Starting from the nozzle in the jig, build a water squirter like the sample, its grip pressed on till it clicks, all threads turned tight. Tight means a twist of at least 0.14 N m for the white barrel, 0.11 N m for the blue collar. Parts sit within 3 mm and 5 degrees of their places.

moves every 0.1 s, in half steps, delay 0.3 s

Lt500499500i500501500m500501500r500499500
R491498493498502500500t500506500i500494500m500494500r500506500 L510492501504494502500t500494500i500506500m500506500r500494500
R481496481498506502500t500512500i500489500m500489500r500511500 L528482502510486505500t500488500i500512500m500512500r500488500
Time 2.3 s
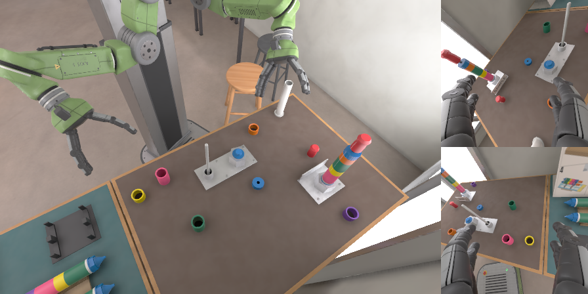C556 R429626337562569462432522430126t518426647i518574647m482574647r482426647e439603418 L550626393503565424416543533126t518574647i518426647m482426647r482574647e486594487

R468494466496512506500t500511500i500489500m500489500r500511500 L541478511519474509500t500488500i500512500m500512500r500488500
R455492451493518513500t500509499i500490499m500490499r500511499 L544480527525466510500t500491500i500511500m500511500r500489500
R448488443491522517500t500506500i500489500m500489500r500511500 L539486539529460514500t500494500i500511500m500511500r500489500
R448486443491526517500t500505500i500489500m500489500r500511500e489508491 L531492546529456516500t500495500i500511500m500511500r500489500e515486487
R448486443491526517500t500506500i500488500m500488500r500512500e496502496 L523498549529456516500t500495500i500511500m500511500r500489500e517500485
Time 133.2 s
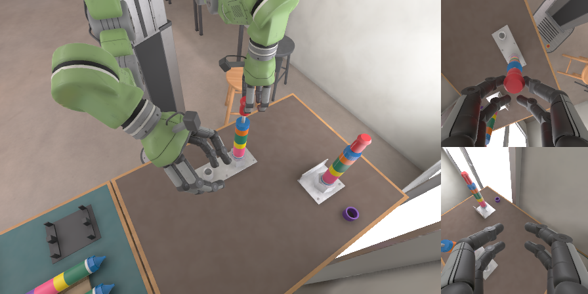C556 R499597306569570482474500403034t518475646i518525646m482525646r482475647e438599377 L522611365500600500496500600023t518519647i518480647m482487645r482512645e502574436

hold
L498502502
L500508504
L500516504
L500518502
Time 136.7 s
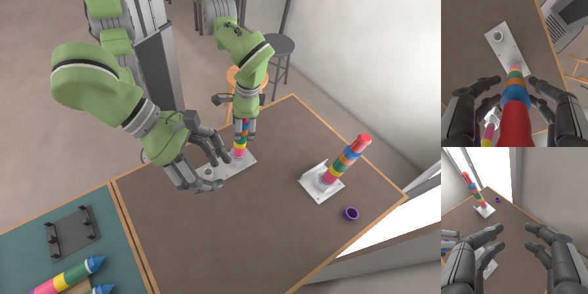C556 R499596307569570482474500403034t518475646i518525646m482525646r482475647e438599377 L518638365500600499496501600045t518530647i518469646m482470647r482530646e500592439

R504502498 L504502498500500500500m500499500
hold
hold
hold
hold
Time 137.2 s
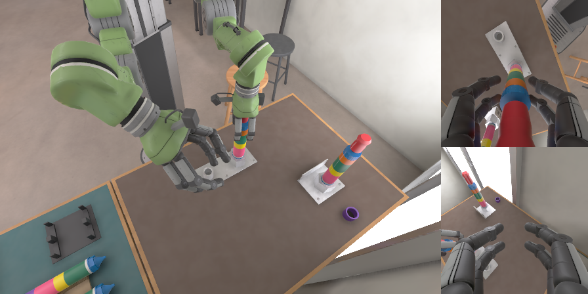C556 R498597307569570482474500403034t518475646i518525646m482525646r482475647e438599377 L518637365501600498496502600045t518530647i518469646m482470647r482530646e500592438

hold
L498504504
L500502504
L500500504
L501492508504500502500
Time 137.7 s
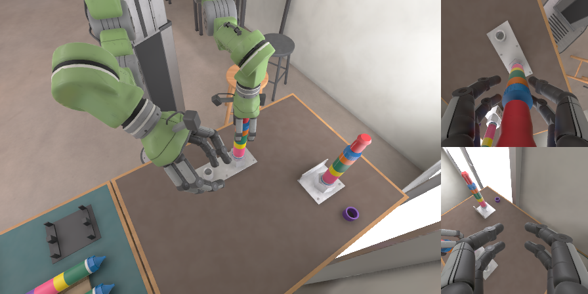C556 R499597306569570482474500403034t518475646i518525646m482525646r482475647e438599377 L518637364501600497496503600045t518530647i518469646m482469647r482530646e499593439

L499482510508500501500
L499482508
hold
hold
hold
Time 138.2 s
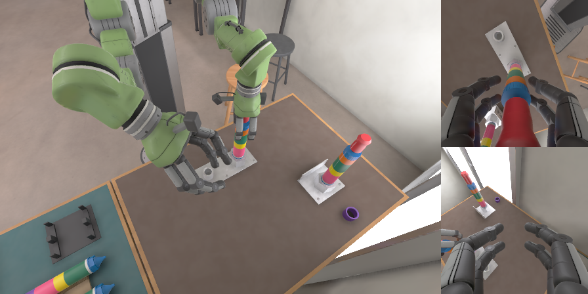C556 R499597306569570482474500403034t518475646i518525646m482525646r482475647e438599377 L518636365500600500496500600045t518530647i518469646m482469647r482530646e500591438

hold
hold
hold
L500500502
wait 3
L500482504
L500464504
L500450502
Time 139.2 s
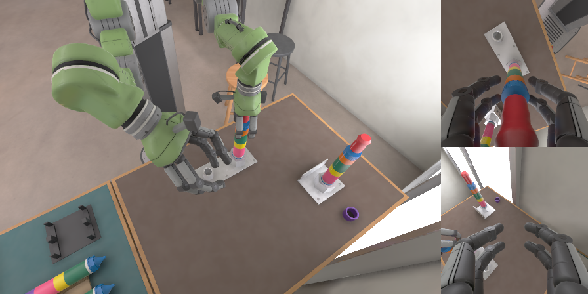C556 R499597306569570482474500403034t518475646i518525646m482525646r482475647e438599377 L518635365500600501496499600045t518530647i518469646m482469647r482530646e500590438

L500446504
L506452504
Re500502498 L514464505t500497500i500502500m500503500r500498500e508460495
L520470505t500498500i500503500r500497500
L520472505t500492499i500511498m500512498r500489498
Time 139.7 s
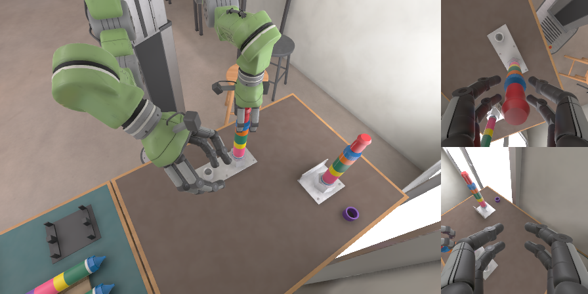C556 R499597306569570482474500403034t518475646i518525646m482525646r482475647e438599377 L518626365500600500496500600045t518530647i518469646m482469647r482530646e500584437

L512484505t500499500i500501500m500501500r500499500
Lt500493498i500509498m500509498r500492498
Lt500502500i500497501m500496501r500504501
Lt500499501i500501501m500501501r500499501
Lt500498501i500502501m500503501r500498501
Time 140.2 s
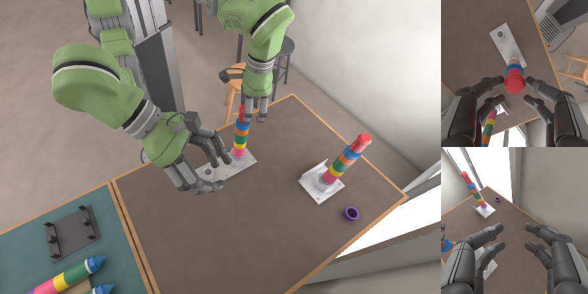C556 R499597306569570482474500403034t518475646i518525646m482525646r482475647e438599377 L523618365500600501496499600033t518525646i518476645m482477646r482523645e502577437

Lm500504501
Lt500495500i500505500m500505500r500496500
Lt500495500i500504500m500504500r500496500
Lt500498500i500501500m500501499r500499500
Lt500495498i500509497m500510497r500492498
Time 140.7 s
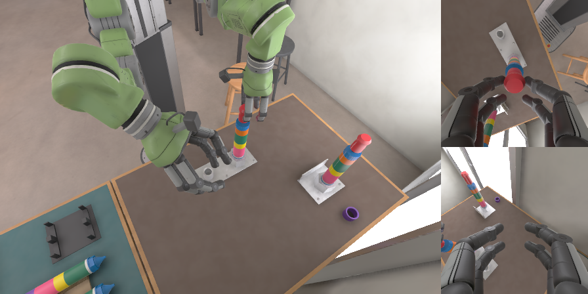C556 R499597306569570482474500403034t518475646i518525646m482525646r482475647e438599377 L523618365500600501496499600027t518522646i518478646m482479647r482521646e502577437

Lt500489496i500519493m500518493r500484494
L500496502t500484493i500525489m500523490r500478490
L500478502i500523490r500483492
L498458504t500483494i500523491m500510496r500489496
L498442504t500484494i500521492m500508497r500491497
L498434504t500485494r500492497
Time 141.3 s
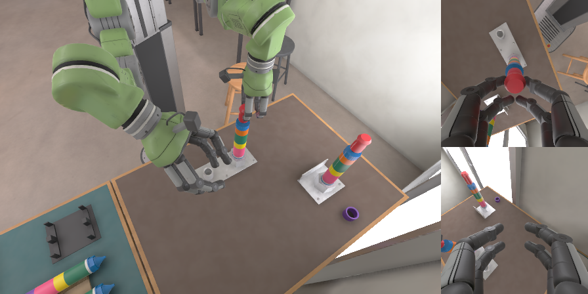C556 R499597306569570482474500403034t518475646i518525646m482525646r482475647e438599377 L523618365500600501496499600022t518519646i518481646m482495642r482507642e502577437

L500438504t500487495i500519493m500506497r500494497
L500450504t500489496i500517494m500504498r500496498
L500472502t500490497i500515495m500503499r500498499
Lm500502500
Lt500491497i500514496m500501500r500499500
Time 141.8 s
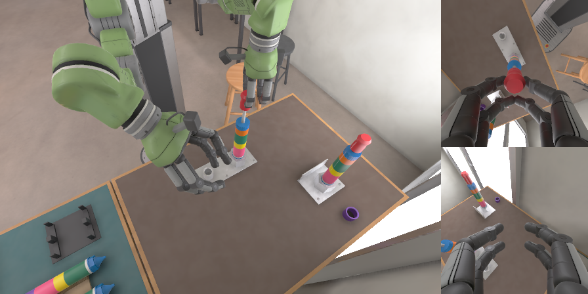C556 R499597306569570482474500403034t518475646i518525646m482525646r482475647e438599377 L522604365500600500496500600021t518518646i518481646m482495642r482507642e502566436

L498498504i500513496m500501500r500499500
Lt500492497i500511496m500499500r500501500
Lt500493498i500510497r500501501
L500502504t500494498i500509497m500497501r500502501
L500516504r500502501
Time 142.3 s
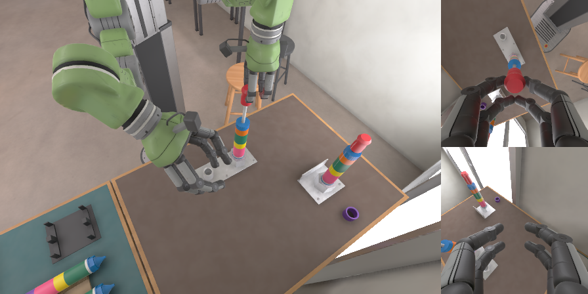C556 R499597306569570482474500403034t518475646i518525646m482525646r482475647e438599377 L523601365500600501496499600022t518519647i518481647m482494643r482508643e502563436

L500532504e502532498
Re502504494 L500546504i500508497e502546498
L500554504
L500550502i500509497
L500548504t500493498i500510497m500501500
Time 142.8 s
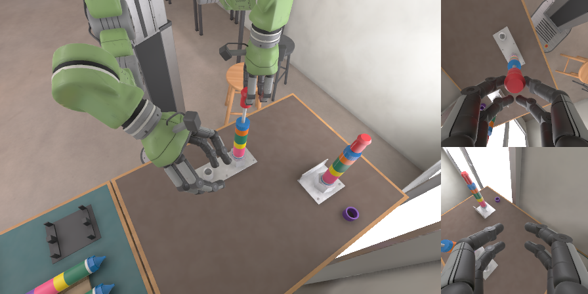C556 R499597306569570482474500403034t518475646i518525646m482525646r482475647e438600376 L523604365500600501496499600022t518519647i518481647m482492644r482510644e502566436

L498536504r500499500
L498524504t500495498i500508498e500510502
L500512502t500498500i500503500
Lt500501500i500499500m500499500r500501500
Lt500502500i500499500m500498500r500502500
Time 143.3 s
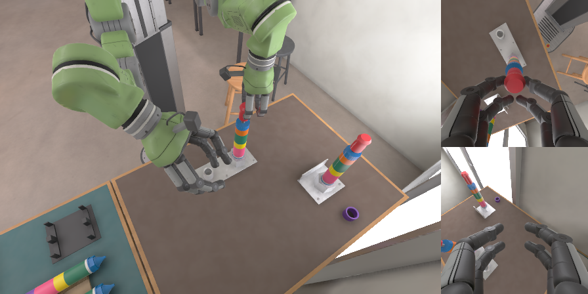C556 R499597306569570482474500403034t518475646i518525646m482525646r482475647e438600376 L523617365500600501496499600022t518519647i518480646m482492644r482510644e502576436

Lt500502500i500498500m500496500r500503500
Lt500502500i500498500m500496500r500504500
Lt500506500i500494500m500491501r500509501
L498498504t500510500i500489500m500483502r500516502
Lt500508500i500491500m500483502r500515502
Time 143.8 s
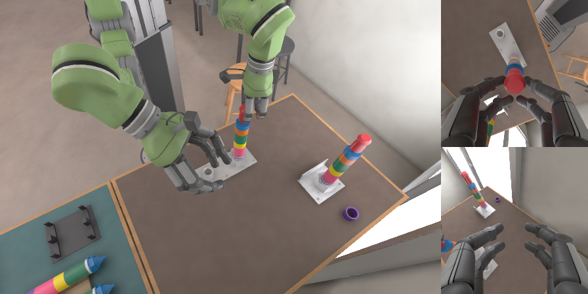C556 R499597306569570482474500403034t518475646i518525646m482525646r482475647e438600376 L523619365500600501496499600027t518521647i518479647m482491644r482511644e502577437

Li500495500m500487502r500511502
Lm500493501r500506501
hold
Lr500502500
Lm500499500
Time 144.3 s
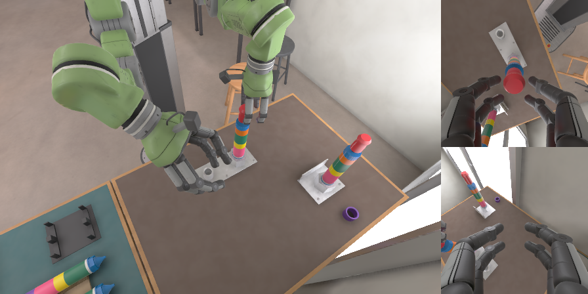C556 R499597306569570482474500403034t518475646i518525646m482525646r482475647e438599376 L523619365500600501496499600046t518531647i518469647m482473646r482527646e502577437

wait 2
L500480504
L500460504
L498446506496490500500
L495446510490476501500
L494450522478454501500
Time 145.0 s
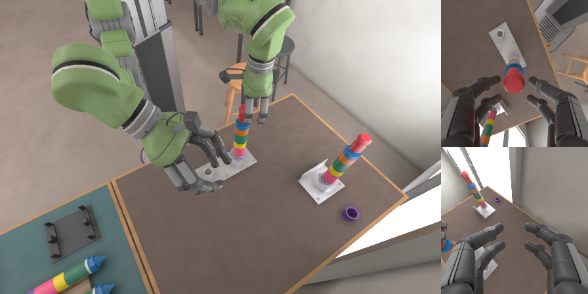C556 R499597306569570482474500403034t518475646i518525646m482525646r482475647e438599376 L523618365500600501496499600046t518531647i518469647m482470646r482531647e502576437

L490460535470436502500
L487470541464426506500
L487480543463426513500
L489488541463426519500
L489494541463428523500
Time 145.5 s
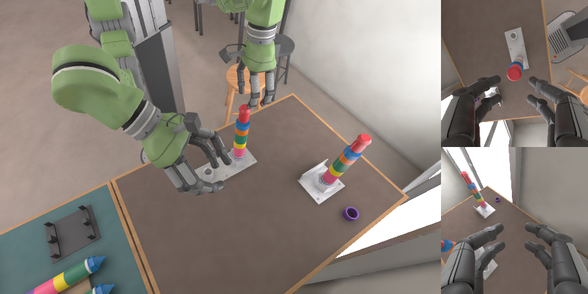C556 R499597306569570482475500403034t518475646i518525646m482525646r482475647e438599376 L521605369501599486465514593046t518531647i518469647m482469646r482531647e500573446

L489498541464430527500
L489502543462432529500
L489506547460436533500
L487510551460440537500
L489510547466450534500
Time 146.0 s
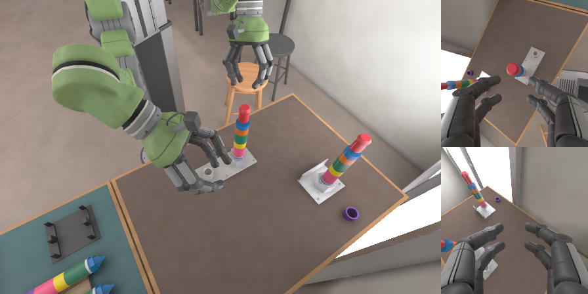C556 R499597306569570482475500403034t518475646i518525646m482525646r482475647e438599376 L518602378505589455413526542046t518531647i518469647m482469646r482531647e495591466

L491508541474462528500
L494504524485480517500
hold
hold
hold
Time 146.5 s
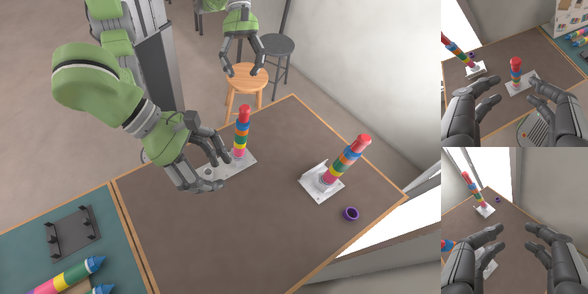C556 R499597306569570482474500403034t518475646i518525646m482525646r482475647e438599376 L516604389509573432401502489046t518531647i518469647m482469646r482531647e486601491

hold
hold
hold
hold
hold
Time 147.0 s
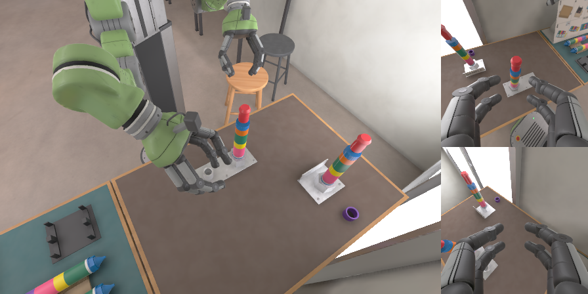C556 R499597306569570482474500403034t518475646i518525646m482525646r482475647e438599376 L516604390509572431401499486046t518531647i518469647m482469646r482531647e485601492

hold
hold
hold
hold
hold
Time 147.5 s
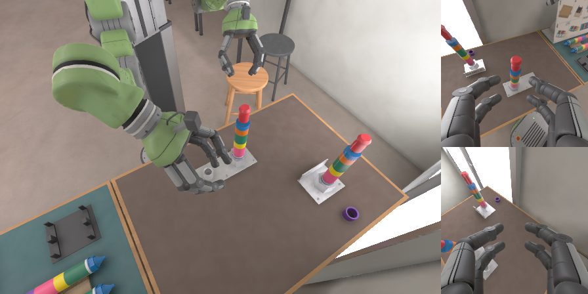C556 R499597306569570482474500403034t518475646i518525646m482525646r482475647e438599376 L516604390509572431401499487046t518531647i518469647m482469646r482531647e485601492

hold
hold
hold
hold
hold
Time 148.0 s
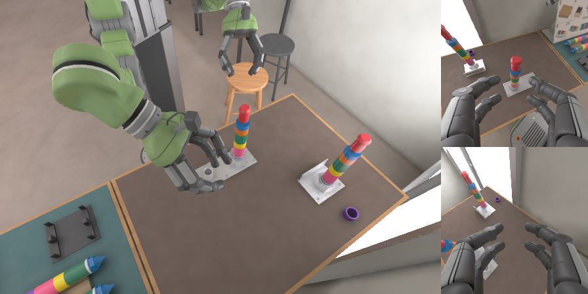C556 R499597306569570482474500403034t518475646i518525646m482525646r482475647e438599376 L516604390509572431401499487046t518531647i518469647m482469646r482531647e485601492

done
